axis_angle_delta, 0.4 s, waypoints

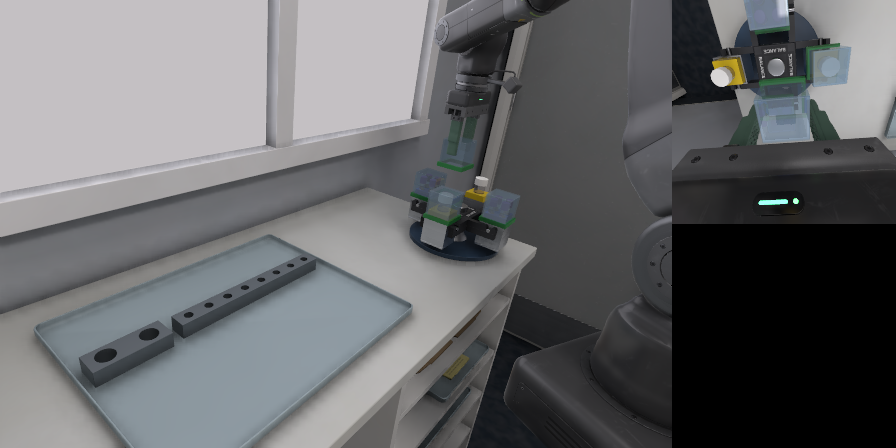R 594 -86 1043, 0 1 -100, -40 91 1, 53. Base. Camera -130 561 1264, 81 -41 -42, -41 -91 8

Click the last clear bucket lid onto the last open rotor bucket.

position: 1.5 -10.4 -0.6; rotation: 0.32 0.64 0.70 0.3; gripper: 4.3
base: 0.0 0.0 0.0
